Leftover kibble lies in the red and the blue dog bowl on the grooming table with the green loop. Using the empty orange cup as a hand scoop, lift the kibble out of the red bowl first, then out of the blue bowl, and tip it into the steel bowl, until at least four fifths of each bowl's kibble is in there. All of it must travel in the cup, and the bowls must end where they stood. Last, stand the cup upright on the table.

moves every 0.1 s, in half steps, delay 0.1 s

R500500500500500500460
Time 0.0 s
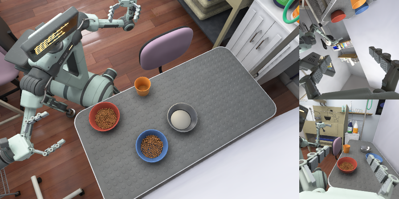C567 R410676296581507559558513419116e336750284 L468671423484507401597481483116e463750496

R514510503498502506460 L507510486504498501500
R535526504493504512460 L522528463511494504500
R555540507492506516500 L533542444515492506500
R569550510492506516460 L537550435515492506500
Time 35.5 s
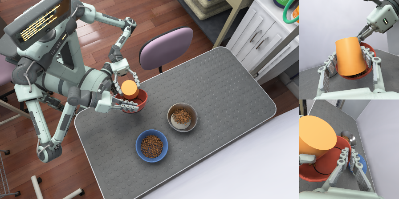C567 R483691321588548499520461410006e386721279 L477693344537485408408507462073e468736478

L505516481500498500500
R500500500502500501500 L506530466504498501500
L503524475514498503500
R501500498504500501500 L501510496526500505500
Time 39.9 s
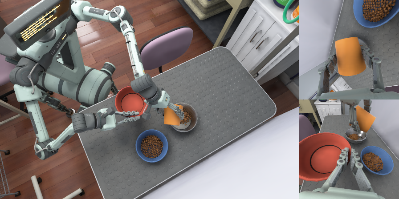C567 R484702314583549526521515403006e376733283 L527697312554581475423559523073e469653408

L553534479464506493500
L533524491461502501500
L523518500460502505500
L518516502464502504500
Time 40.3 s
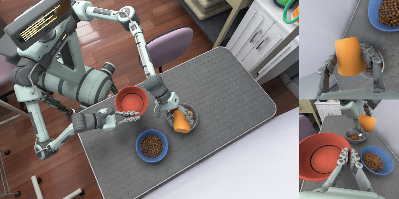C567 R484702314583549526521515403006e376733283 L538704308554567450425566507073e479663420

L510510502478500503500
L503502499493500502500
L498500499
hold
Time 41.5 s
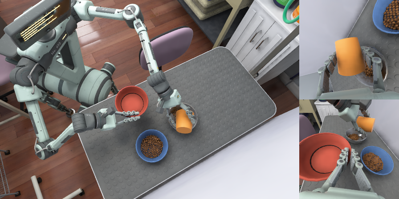C567 R484702314583549526521515403006e376733283 L540705308553563443424565501073e481665424

hold
hold
hold
hold
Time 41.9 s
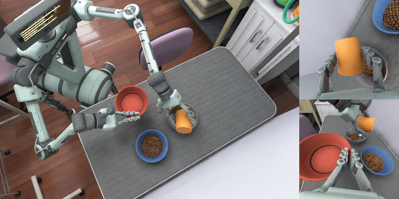C567 R484702314583549526521515403006e376733283 L540705308553563443424565501073e481665424

hold
hold
hold
hold
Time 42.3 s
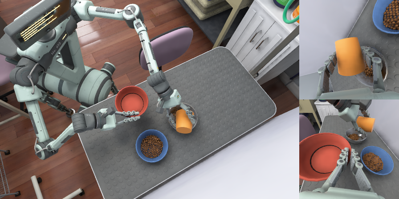C567 R484702314583549526521515403006e376733283 L540705308553563443424565501073e481665424

hold
hold
hold
hold
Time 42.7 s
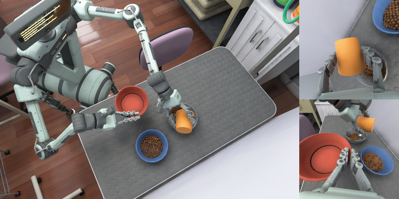C567 R484702314583549526521515403006e376733283 L540705308553563443424565501073e481665424

hold
hold
hold
hold
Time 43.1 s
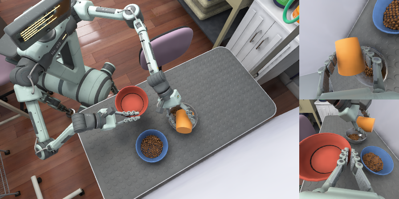C567 R484702314583549526521515403006e376733283 L540705308553563443424565501073e481665424

hold
hold
hold
hold
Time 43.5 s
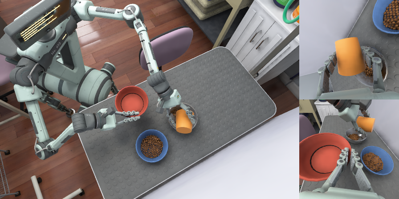C567 R484702314583549526521515403006e376733283 L540705308553563443424565501073e481665424

hold
hold
hold
hold
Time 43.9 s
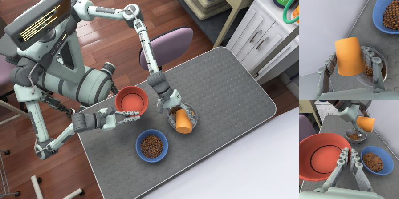C567 R484702314583549526521515403006e376733283 L540705308553563443424565501073e481665424

hold
hold
hold
hold
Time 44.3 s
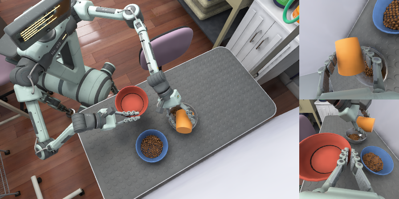C567 R484702314583549526521515403006e376733283 L540705308553563443424565501073e481665424

hold
hold
hold
hold
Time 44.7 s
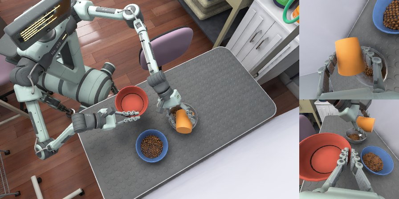C567 R484702314583549526521515403006e376733283 L540705308553563443424565501073e481665424

hold
hold
R473510492498496499500 L505502504484500503500
R446522484496492499500 L507504509469500504500
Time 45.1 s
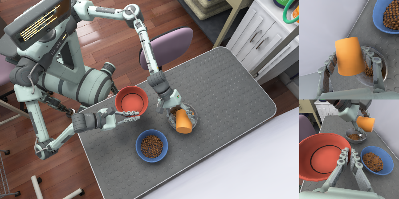C567 R482703314583550527523514404006e373733283 L540705308553561441424565498073e482666426

R430528481496490499500 L506502513463500503500e523526560
R425534479496490501500e410518514 L502500513462500505500e518528556
R423538478496490501500e411524523 L501502515462502505500
R425540479496490501500e416526531 L501502515462502505500
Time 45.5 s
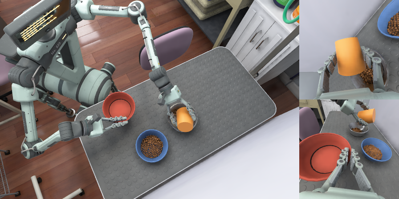C567 R465710309581549531530510405006e353737285 L541706312551543425422559480073e487673439

R432542482494490500500 L502504513462500505500
R442542485494490500500 L502502511464500504500
R457544490496490501500 L503502510478500501500
R472544494498492499500
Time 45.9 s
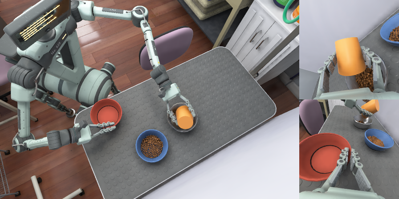C567 R452719306579550535537506407006e339743294 L541706314550525417420550467073e488689447

R486534497498494499500
R496522499497498501530
R500510500499500502500
R500502500
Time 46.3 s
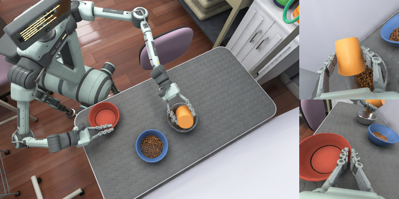C567 R451725305578550536540505408006e337746297 L541706314550525417420550467073e488690447

hold
hold
hold
hold
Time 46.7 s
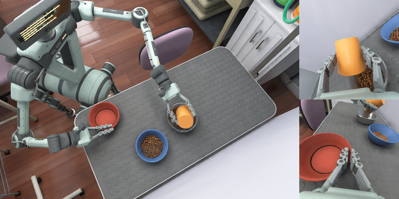C567 R451725305578550537540505408008e337746297 L541706314550525417420550467073e488689447

hold
hold
hold
hold
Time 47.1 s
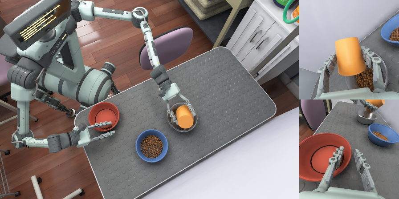C567 R451725305578550537540505408036e337746297 L541706314550525417420551467073e488689447

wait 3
R500496500
R503474499
R506450496
R522440480500502500500
R543442465502506501500
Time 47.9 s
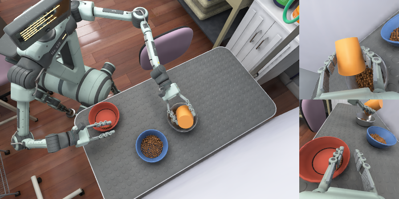C567 R452717304578550536539505408036e341740290 L541706314550525417420551467073e488689447

R558458453504508499500
R565476445504512499500e550472467
R571488441504514499500e553480477
R573494441504514499500e554482481
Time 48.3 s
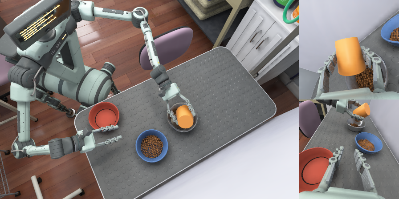C567 R465709293580550532533508406036e353732282 L541706314550525417420551467073e488690447

R573498441504514499500e554486486
R573502441504516499500e558490492
R573506441504516499500e561492497
R574510444504514499500e561494501
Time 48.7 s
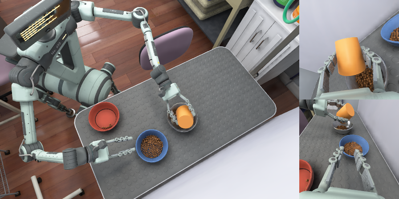C567 R479709282583550527524511404036e362730279 L541706314550525417420551467073e488690447

R571514447502514501500e558496504
R566520454502516501500
R555526465504516499500
R545530476504514499500
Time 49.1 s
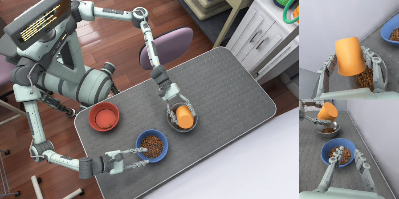C567 R495711270584550519514514402036e375728280 L541706314550525417420551467073e488690447

R525520490
R509508499
hold
R499502502500502500500
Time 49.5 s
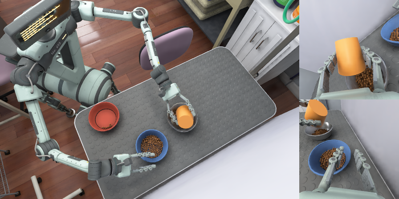C567 R501715267585550515508516402036e380729281 L541706314550525417420551467073e488690447

hold
R500500500
R503504499
R506514500
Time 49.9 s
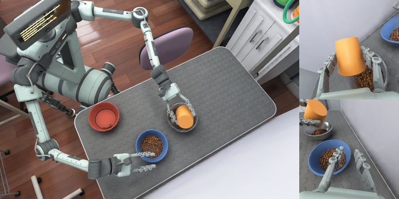C567 R501715267586550514507516402036e379729281 L541706314550525417420551467073e488689447

R512526502
R514532503
R514532503500500500464
R512530502
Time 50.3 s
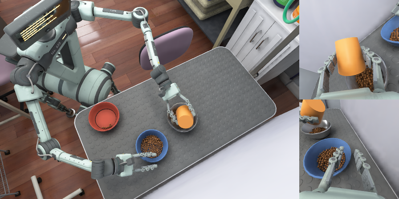C567 R503720267586550515507516402036e380731282 L541706314550525417420550467073e488689447

R509526503
R506516502
hold
hold
